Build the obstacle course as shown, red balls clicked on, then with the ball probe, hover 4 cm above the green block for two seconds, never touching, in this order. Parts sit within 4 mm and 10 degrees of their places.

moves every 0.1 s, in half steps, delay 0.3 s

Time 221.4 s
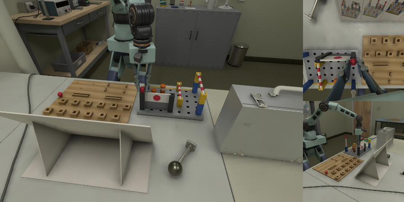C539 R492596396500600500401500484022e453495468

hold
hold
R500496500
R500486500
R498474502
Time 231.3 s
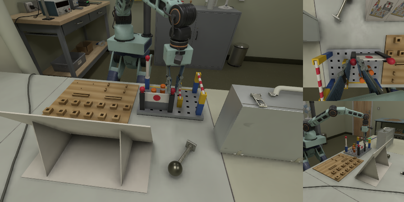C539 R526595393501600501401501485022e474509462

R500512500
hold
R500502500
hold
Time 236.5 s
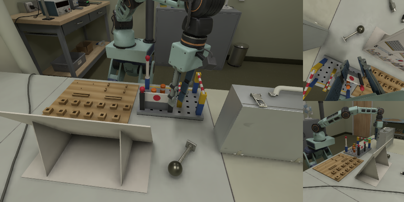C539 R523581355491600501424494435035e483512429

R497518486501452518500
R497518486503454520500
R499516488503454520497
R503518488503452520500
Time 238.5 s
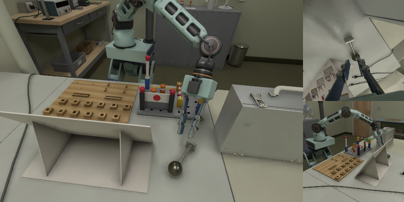C539 R533604341478583449575481437028e489511432

R500512500
hold
hold
hold
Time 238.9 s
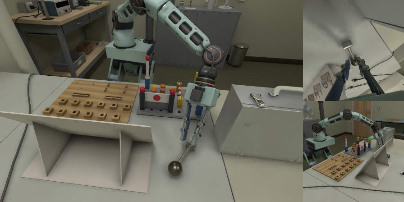C539 R536610339478583449575481437028e492517431

R498506496
R493514492500498500500
R489524487500494500500
R485530483500492500500
R485538481
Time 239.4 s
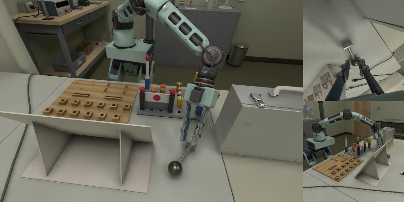C539 R536611339478583449575481437028e492518430

R489540479
R491534479
R493528482500498500500
R495518488
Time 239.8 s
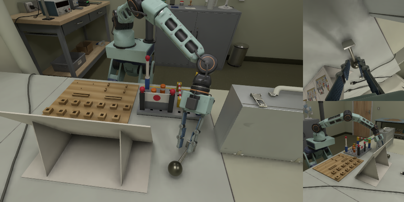C539 R533617335480583448578481440028e491521428

R497512492
hold
hold
R500500500500500500472
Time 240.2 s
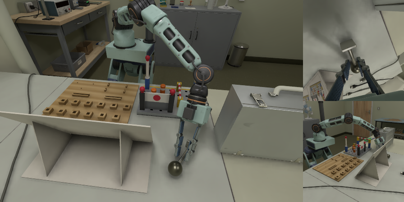C539 R531624331481583448578481441028e491527426

hold
hold
hold
hold
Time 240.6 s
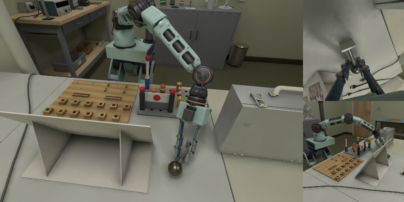C539 R531624331481583448578481441025e491528426

hold
hold
hold
hold
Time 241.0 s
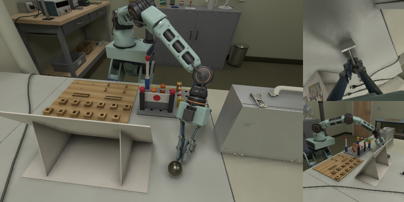C539 R531624331481583448578481441012e491528426

hold
R500500502
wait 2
R500488502
R500472502
R500442500504504498500
R500416502506506496500
R505390510509508491500
R509374517513512489500e485462509
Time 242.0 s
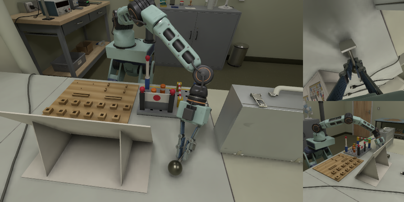C539 R531623331481584449578482441012e491526426

R516366529517514487500
R525374544519516485500
R537386566519516483500
R548404585521518481500
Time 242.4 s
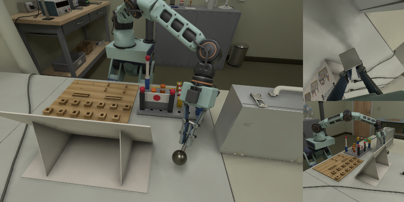C539 R532602333483589457573482434012e487519428

R557430602523520478500
R562456610522520476500
R564476616522520474500
R570488620524522470500e463458513
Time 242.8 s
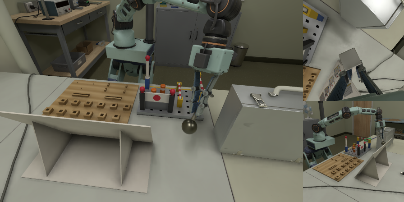C539 R539579347491596474562485423012e488512431

R578494613524522470500
R586496608522522468500
R595494602520522467500
R599494596518522467500
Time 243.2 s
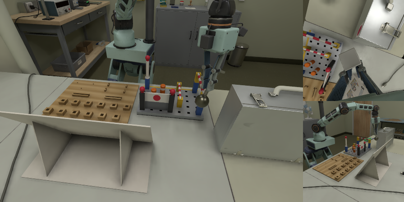C539 R553573371507599491547489413012e482502436

R606494587518520467500
R614492578516520467500
R621492570512520467500
R622492562510518467500
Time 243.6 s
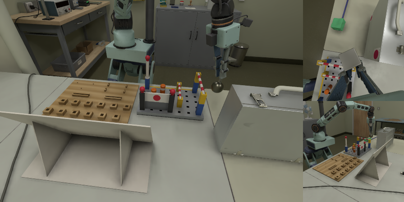C539 R573573392530595503530493405012e478497438

R626492558510518467500
R624492550508516471500
R616492548504514476500
R605490541502512478500
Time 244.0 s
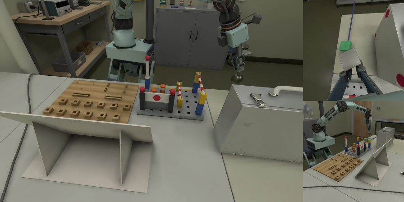C539 R598573407552585505515497401012e482497439

R587490534503508482500
R570492527503506486500
R545498519
R523502510500504494500
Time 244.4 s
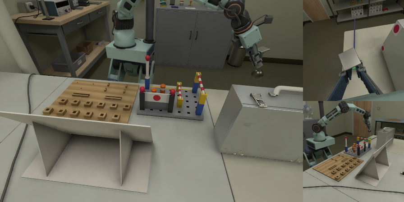C539 R620573416565576502505499400012e494500442

R508504503
R502502502
R500500500
hold
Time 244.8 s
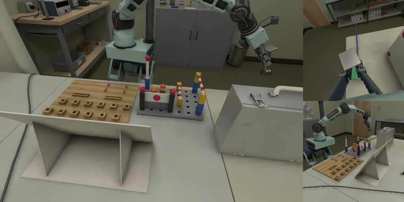C539 R633574421570572501501500400012e501503444

hold
hold
hold
hold
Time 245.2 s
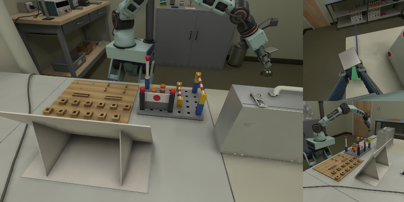C539 R633575421570571500500500400012e501504444

R498494500500500496500
hold
R498492500
hold
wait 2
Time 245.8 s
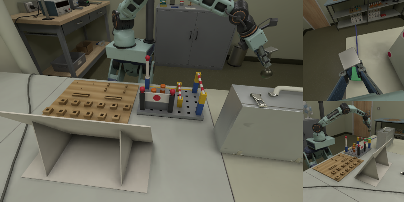C539 R633575421571570500500500400012e501504444

R496500500
R492506501
R490508499
R488508499
R488508499
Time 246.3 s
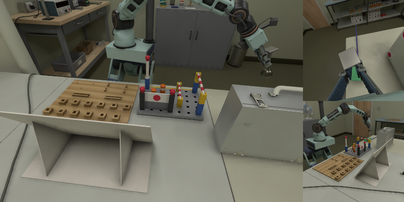C539 R633575422571570500500500400012e501503444

R490508499
R490510501
R490510501
R490508499
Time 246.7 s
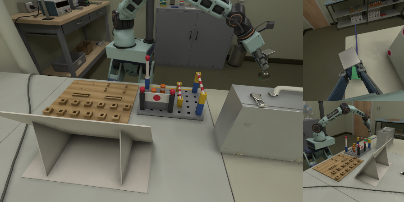C539 R631578421571570500500500400012e499503443

R490508499
R490510501
R490510501
R490508501
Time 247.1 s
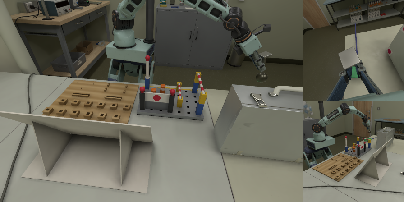C539 R629581421571570500500500400012e498504442

R490508501
R490506499
R492506499500500500500
R494504500
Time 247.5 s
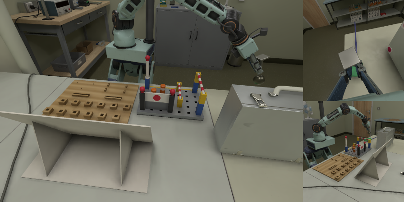C539 R628584421571570500500500400012e497504441

R496502500
R496498500
hold
hold
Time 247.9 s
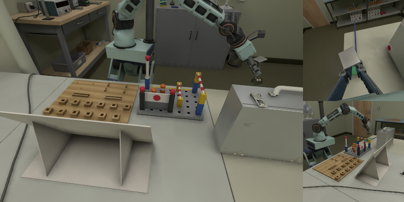C539 R626586421571571500500500400012e497504440

hold
hold
hold
hold
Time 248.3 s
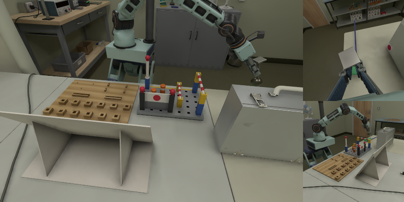C539 R626587421571571500500500400012e497504440

hold
hold
hold
hold
